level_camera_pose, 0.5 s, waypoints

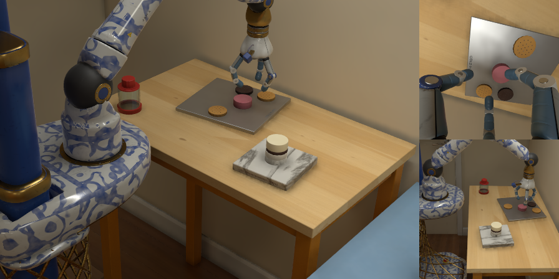R 146 885 1786, -1 100 -1, -65 0 76, 62, tips 0 -39 142, 34 19 141, -34 19 141. Base. Camera 983, 1 52 86, 100 -2 0
R536721697499600499435500576062t500500500i500500500m500500500 B500500500

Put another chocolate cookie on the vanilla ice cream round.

R532728726499600500444500583062i500500499m500500499
